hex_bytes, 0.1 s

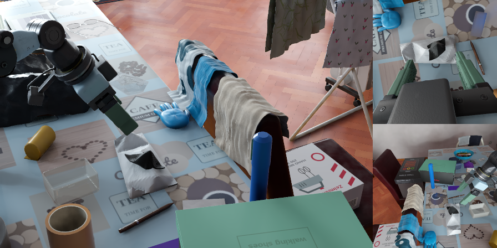R -126 565 869, 47 86 22, 43 0 -90, 75. Camera 1379, -1 56 83, 100 1 0

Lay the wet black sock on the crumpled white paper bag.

done
